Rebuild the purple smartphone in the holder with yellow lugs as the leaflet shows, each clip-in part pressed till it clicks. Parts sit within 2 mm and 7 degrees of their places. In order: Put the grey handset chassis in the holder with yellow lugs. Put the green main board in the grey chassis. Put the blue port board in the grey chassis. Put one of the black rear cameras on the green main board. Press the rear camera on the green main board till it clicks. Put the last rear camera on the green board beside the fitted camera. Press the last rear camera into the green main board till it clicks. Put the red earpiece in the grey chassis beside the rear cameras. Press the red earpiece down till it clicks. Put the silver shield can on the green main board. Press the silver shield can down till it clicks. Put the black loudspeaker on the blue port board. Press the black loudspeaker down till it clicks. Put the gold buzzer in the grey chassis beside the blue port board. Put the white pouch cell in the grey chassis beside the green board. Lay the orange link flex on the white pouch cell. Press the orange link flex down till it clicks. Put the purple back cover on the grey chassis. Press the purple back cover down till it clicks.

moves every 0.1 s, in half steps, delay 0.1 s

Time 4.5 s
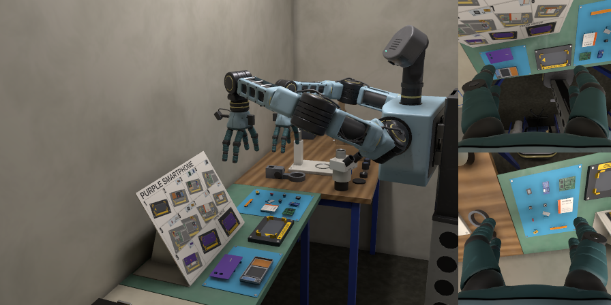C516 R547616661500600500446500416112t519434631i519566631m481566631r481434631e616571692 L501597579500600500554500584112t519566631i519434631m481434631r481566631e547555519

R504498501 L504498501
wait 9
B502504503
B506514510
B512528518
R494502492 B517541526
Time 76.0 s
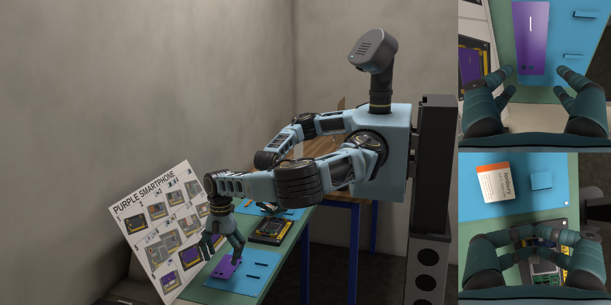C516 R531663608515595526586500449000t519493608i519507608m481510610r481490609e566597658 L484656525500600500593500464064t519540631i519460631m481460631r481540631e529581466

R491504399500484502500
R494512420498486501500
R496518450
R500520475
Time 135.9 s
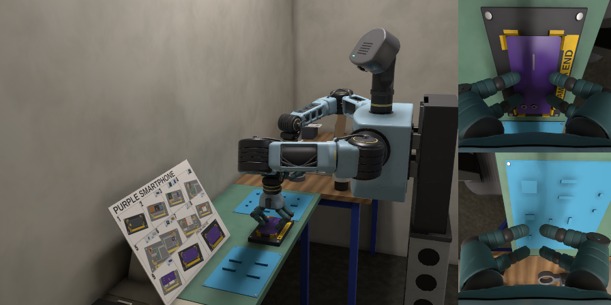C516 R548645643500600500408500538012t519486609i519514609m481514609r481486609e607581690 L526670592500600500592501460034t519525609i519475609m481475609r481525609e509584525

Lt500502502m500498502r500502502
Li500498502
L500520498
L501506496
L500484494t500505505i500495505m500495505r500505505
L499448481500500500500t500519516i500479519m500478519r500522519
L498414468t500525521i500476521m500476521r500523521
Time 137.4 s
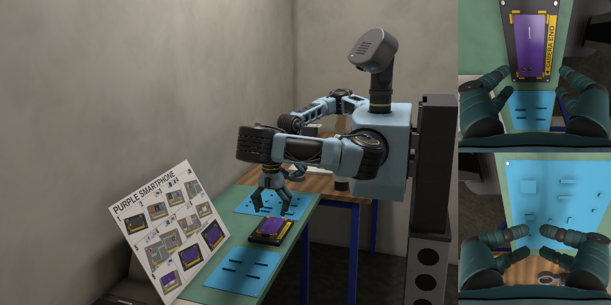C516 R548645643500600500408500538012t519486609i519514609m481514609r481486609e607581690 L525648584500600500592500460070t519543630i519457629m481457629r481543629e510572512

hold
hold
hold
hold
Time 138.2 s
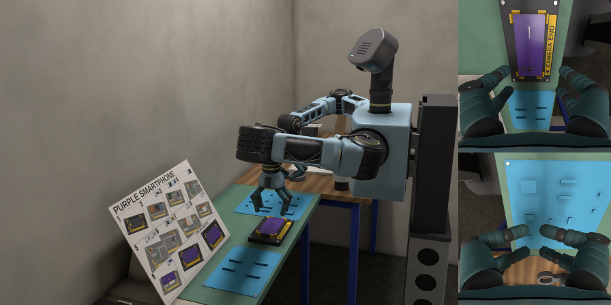C516 R548645643500600500408500538012t519486609i519514609m481514609r481486609e607581690 L525648584500600500592500460070t519543630i519457629m481457629r481543629e510572512

done
